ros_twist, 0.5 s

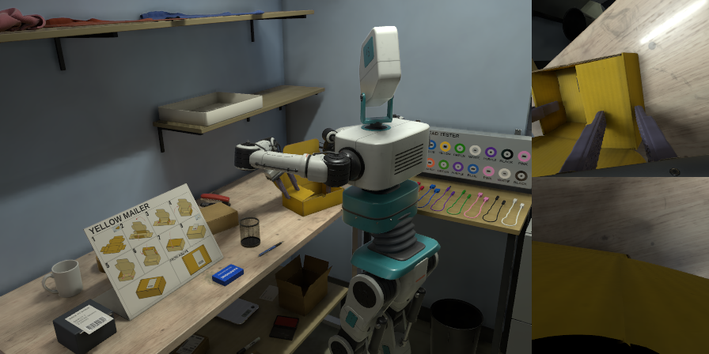R 448 -193 37, 1 0 -100, -15 -99 0, 9. L 481 21 84, -6 -42 -90, 14 89 -43, 46. Base. Camera -863 1316 850, 71 -61 -35, -66 -75 -5

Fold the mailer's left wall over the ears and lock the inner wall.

right_twist: {linear: {x: 0.000, y: 0.000, z: 0.000}, angular: {x: 0.00, y: 0.00, z: 0.00}}
right_gripper: {position: 0.000}
left_twist: {linear: {x: -0.003, y: -0.008, z: -0.042}, angular: {x: 0.70, y: -0.11, z: -0.01}}
left_gripper: {position: 0.046}
cmd_vel: {linear: {x: 0.000, y: 0.000}, angular: {z: 0.000}}
